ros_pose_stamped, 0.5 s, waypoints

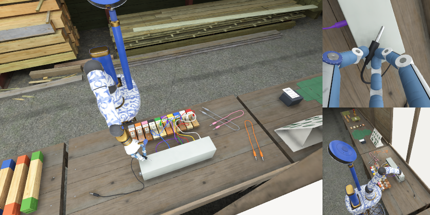R 591 101 168, 35 33 -88, 67 -74 -2, 6, tips 0 -23 146, 8 1 147, -2 1 146. Base. Camera 1000 113 1092, -61 18 -77, 31 95 -3
pose: {position: {x: 0.5911, y: 0.1011, z: 0.1683}, orientation: {x: -0.905, y: -0.346, z: -0.228, w: 0.095}}
gripper: {position: 0.0062}
thumb: {thumb_x: 0.0000, thumb_y: -0.0227, thumb_z: 0.1460}
index: {index_x: 0.0077, index_y: 0.0008, index_z: 0.1474}
middle: {middle_x: -0.0024, middle_y: 0.0013, middle_z: 0.1455}
base: {forward: 0.0000, left: 0.0000, turn_left: 0.000}

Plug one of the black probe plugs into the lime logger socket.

pose: {position: {x: 0.5008, y: 0.0989, z: 0.1372}, orientation: {x: -0.949, y: -0.193, z: -0.245, w: 0.044}}
gripper: {position: 0.0142}
thumb: {thumb_x: 0.0000, thumb_y: -0.0062, thumb_z: 0.1385}
index: {index_x: -0.0172, index_y: -0.0102, index_z: 0.1294}
middle: {middle_x: 0.0176, middle_y: -0.0102, middle_z: 0.1295}
